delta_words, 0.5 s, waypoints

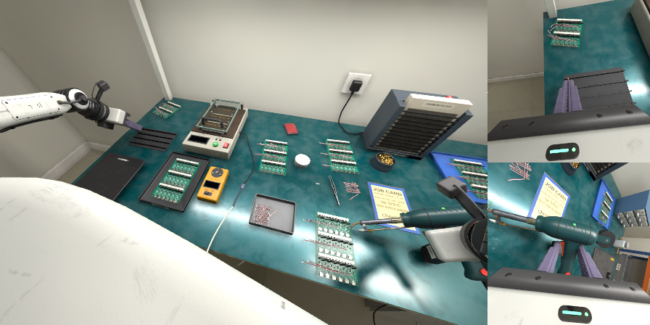R 465 399 123, 59 76 27, 80 -60 -4, 44. L -455 480 601, 13 82 56, 97 0 -24, 1. Base. Head 27 50. Camera 519, 0 76 64, 100 0 0

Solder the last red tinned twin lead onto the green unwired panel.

R up 1 tipaway 0 close 6 L left 1 up 2 near 1 tipaway 0 open 1 B500500500 E499500
